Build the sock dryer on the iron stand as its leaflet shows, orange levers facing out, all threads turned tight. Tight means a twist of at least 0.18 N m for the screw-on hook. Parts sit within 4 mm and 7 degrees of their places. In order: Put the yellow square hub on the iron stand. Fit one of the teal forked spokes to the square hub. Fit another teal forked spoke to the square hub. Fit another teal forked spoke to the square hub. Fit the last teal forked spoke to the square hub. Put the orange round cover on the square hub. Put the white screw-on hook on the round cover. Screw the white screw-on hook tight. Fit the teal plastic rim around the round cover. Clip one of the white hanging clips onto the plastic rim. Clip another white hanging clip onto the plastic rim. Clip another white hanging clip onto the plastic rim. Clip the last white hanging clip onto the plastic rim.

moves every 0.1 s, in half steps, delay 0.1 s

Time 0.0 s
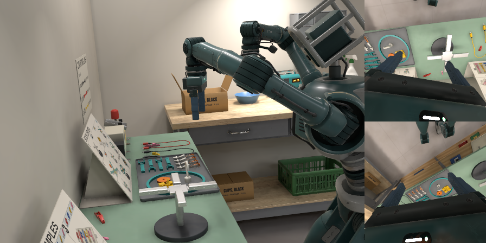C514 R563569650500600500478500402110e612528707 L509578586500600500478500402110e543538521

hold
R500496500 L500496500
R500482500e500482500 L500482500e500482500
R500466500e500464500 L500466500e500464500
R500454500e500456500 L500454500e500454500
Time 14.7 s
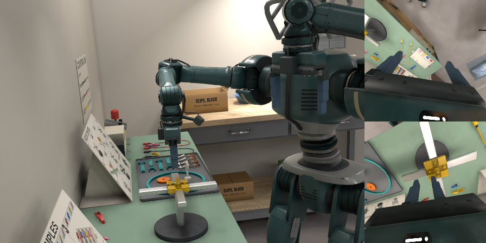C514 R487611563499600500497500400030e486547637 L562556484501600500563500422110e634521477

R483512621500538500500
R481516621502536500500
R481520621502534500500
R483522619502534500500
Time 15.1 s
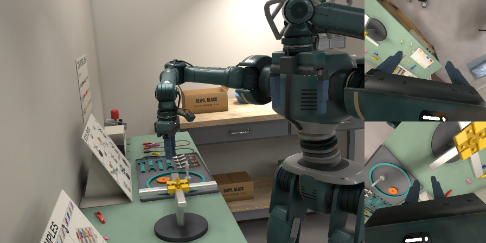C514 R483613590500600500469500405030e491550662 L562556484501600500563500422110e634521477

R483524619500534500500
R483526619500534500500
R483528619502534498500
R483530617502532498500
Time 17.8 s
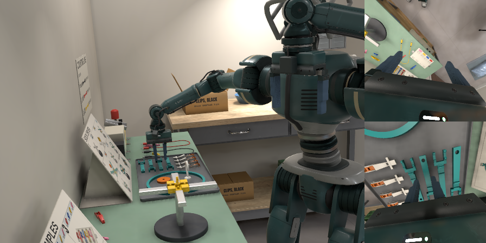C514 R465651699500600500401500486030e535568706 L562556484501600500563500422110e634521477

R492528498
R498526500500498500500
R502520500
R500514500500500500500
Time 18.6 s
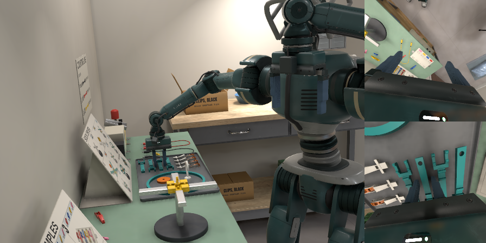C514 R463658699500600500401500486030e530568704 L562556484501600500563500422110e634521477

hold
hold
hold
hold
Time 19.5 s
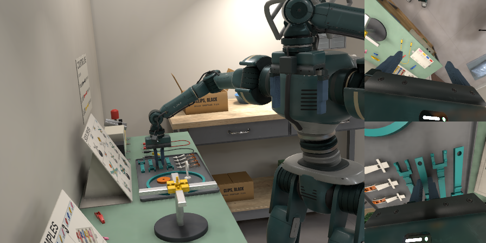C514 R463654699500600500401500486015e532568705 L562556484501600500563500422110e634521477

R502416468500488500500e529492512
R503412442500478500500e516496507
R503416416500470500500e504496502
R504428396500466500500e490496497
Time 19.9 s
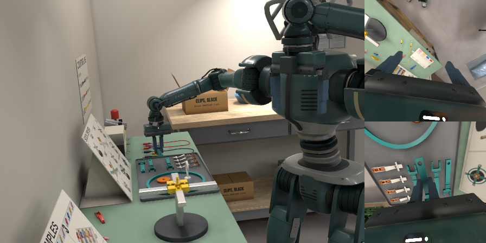C514 R464636687499600499404499471015e536566707 L562555484500600500563500422110e634521477

R505440387502466498500
R505448382500466498500
R505454380500466500500
R505460378500466500500
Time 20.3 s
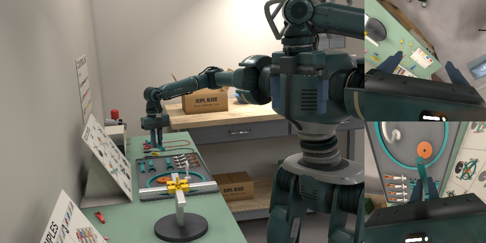C514 R465624661500600500415500448015e529564704 L562556484501600500563500422110e634521477

R505464376498466500500
R505468376498466500500
R507470375500464500500
R507472375500466500500
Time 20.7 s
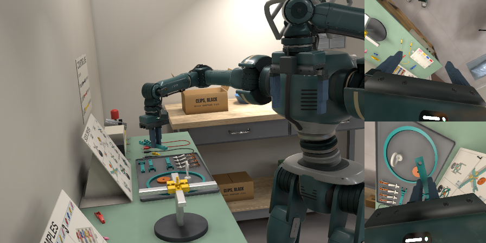C514 R467617634500600500431500427015e514560695 L562555484501600500563500422110e634521477

R505474374498466500500
R505478374498466498500e429474418
R505480374500466500500e431468408
R505482374500464502500
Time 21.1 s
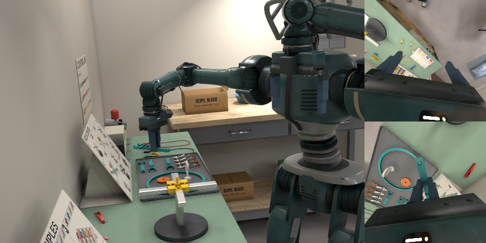C514 R469613610500600500449500414015e502556683 L562556484501600500563500422110e634522477

R507486373498464500500
R505490374498464500500
R505492374500464500500
R507498371500464500500
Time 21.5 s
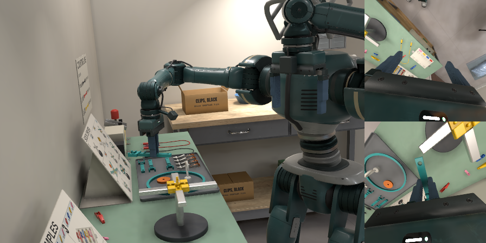C514 R470610583500600500474500403015e490551660 L562555484501600500563500422110e634521477

R505504374498462500500e483488383
R505514382498460500500e491500382
R504524394498464502500e500508398
R502536430500476502500e504514430
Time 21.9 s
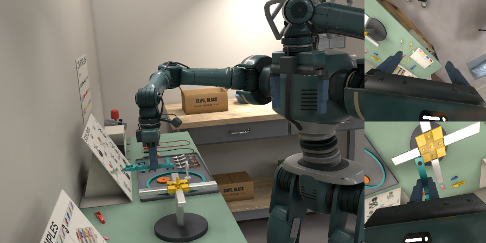C514 R472612556501600500503500400015e485549634 L562555484501600500563500422110e634521477

R498538468500488500500e502518466
R498524492
R498508500
hold
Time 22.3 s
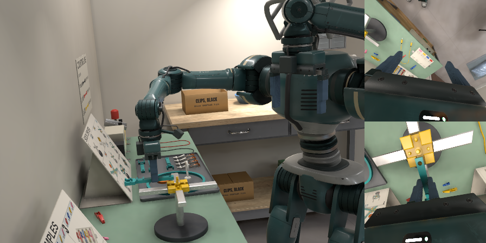C514 R472618549501600500511500401015e486552624 L562555484501600500563500422110e634521477

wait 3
R500500500
hold
hold
R500510500500502502500
R500520500
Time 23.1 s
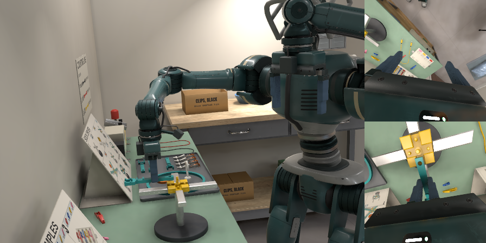C514 R472618549500600500511500401015e486553624 L562556484501600500563500422110e634521477

R500522498
R500520498
R500516500
R500512500
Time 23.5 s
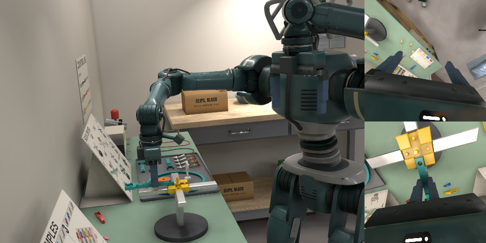C514 R472623549500600500510500401015e486555623 L562556484501600500563500422110e634521477

R500508500
hold
hold
R500500500500500500514
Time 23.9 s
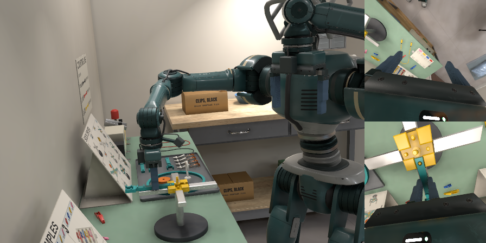C514 R472624549500600500510500400015e486555623 L562555484501600500563500422110e634521477

hold
hold
hold
R500496500
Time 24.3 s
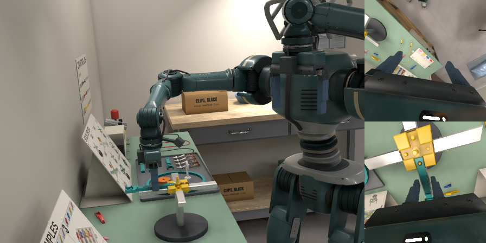C514 R472624549500600500510500401029e486555623 L562556484501600500563500422110e634521477

R500480502
R501462510500502500500
R495462546498516500500
R489474589500530500500
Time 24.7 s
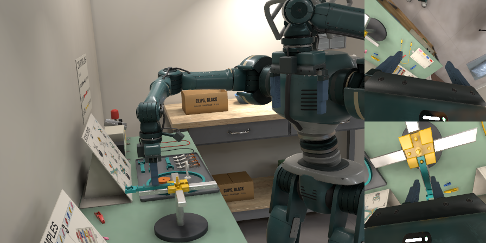C514 R472619551500600500508500400029e486553624 L562556484501600500563500422110e634521477

R485486617500536500500
R485494625500536500500
R487500627500536500500
R487502627500536498500
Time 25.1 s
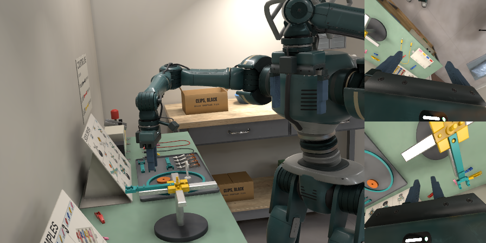C514 R469616576499600499482499402029e486552647 L562556484501600500563500422110e634522477

R485504629502534498500
R485506627502534500500
R485508625500534500500
R485510627500534498500
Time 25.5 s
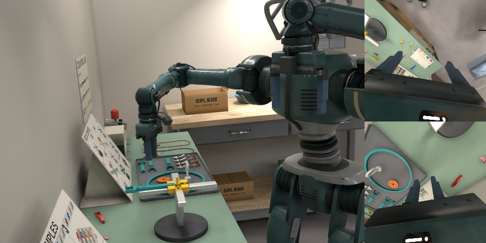C514 R465617603499600499457499410029e494555671 L562556484501600500563500422110e634522477

R485512627502532498500
R485514627502532500500
R487516625502532500500
R487516625502534500500
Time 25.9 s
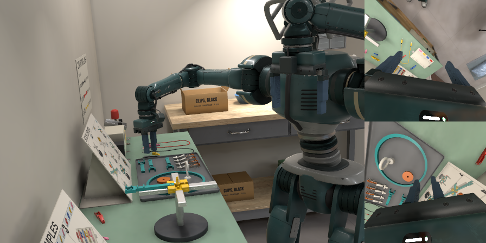C514 R461620634500600499434500425029e511559692 L562556484501600500563500422110e634522477

R485518625500534500500e561518545
R485522625500532500500e554518537
R485526623500532500500e548516529
R485528623502532500500e539514522
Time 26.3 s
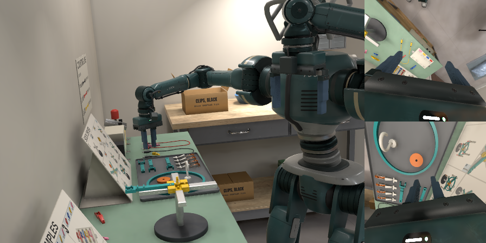C514 R458624658500600499419500441029e521562700 L562555484501600500563500422110e634522477

R487532623502534500500
R487536621500534500500
R487544619500534500500
R487554613500534500500
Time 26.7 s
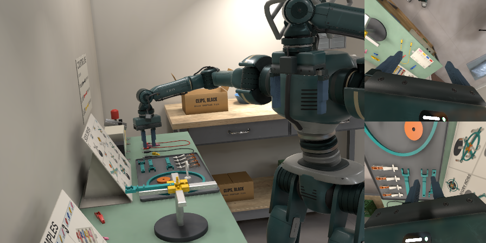C514 R454633688500600499406500467029e528564704 L562556484500600500563500422110e634521477

R487568595500532500500
R490576575502526500500
R493566547502516500500
R495550520
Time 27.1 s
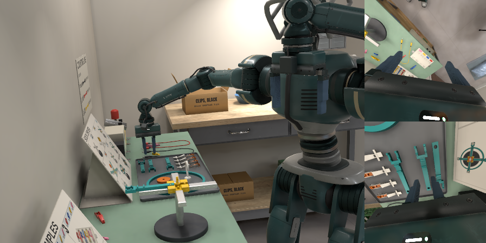C514 R452646704501600500401501485029e524563702 L562556484500600500563500422110e634521477

R498528504
hold
hold
R500500500
hold
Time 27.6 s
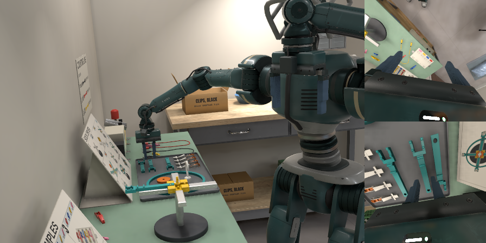C514 R452651705500600500401500486029e520563699 L562555484501600500563500422110e634521477

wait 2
R500512500
R500526500e481492489
R500528498e479492487
R500524498e483496487
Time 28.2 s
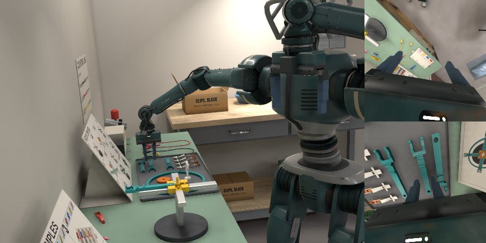C514 R452655705500600500401500486029e517562697 L562556484501600500563500422110e634522477

R498518500e485498489
R500514502e489498491
R500508500
hold
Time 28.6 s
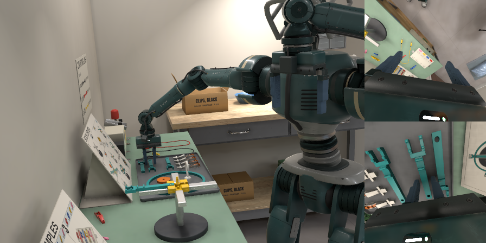C514 R452658705500600500401500485029e515562695 L562555484501600500563500422110e634521477

hold
R500500500502500500471
hold
hold
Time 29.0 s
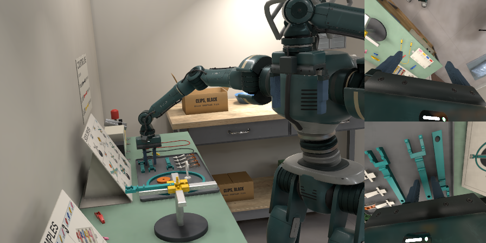C514 R452658705500600500401500486028e515562695 L562556484501600500563500422110e634521477

hold
hold
hold
R500498500
R500482500
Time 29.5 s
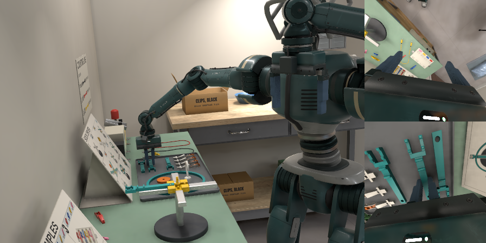C514 R452658705500600501401500485015e515562695 L562556484501600500563500422110e634521477

R500460498
R503434484e540488530
R508418465
R514414439500502500500
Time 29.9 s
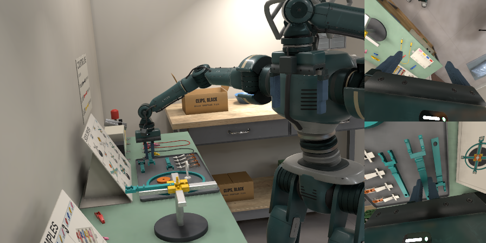C514 R453646701500600500401500485015e523560701 L562555484501600500563500422110e634521477

R517418415
R520428399500500500500
R524440388500500500500
R525450382
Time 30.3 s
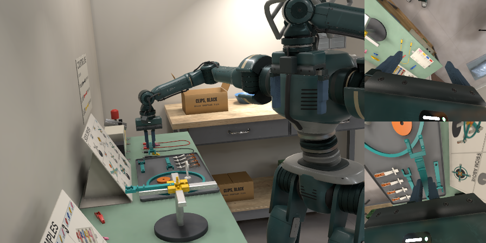C514 R457630681499600500401499486015e529558704 L562556484501600500563500422110e634521477

R525454382e488504495
R527458380500502498500e475508487
R527462378e465506480
R525466376
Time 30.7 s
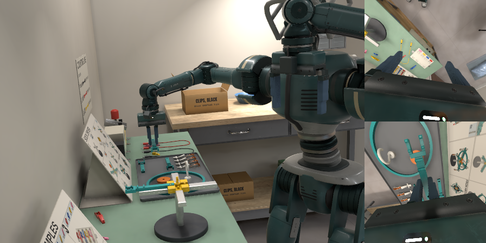C514 R463621659500600501401500487015e526558703 L562555484501600500563500422110e634522477

R525470376498500500500
R525472376
R527472378
R527474376
